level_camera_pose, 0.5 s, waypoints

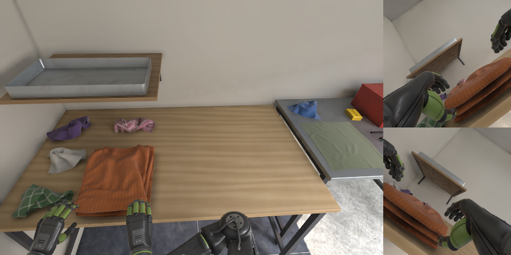R -184 691 347, -20 59 78, -14 -81 57, 50, tips 15 14 125, 21 79 126, 4 79 126, -13 79 122, -28 81 109. L -393 690 337, 9 59 80, -7 81 -58, 50, tips 14 -14 125, 21 -79 125, 4 -79 125, -13 -80 121, -28 -82 109. Base. Camera 777, 1 65 76, 100 -1 0
R454673337480559578486419557050t500500500i500500500m500500500r500500500l500500500 L402673334509559580493581442050t500500500i500500500m500500500r500500500l500500500 B500500500

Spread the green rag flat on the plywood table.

Rl501500500 L389661340498578563502563422050
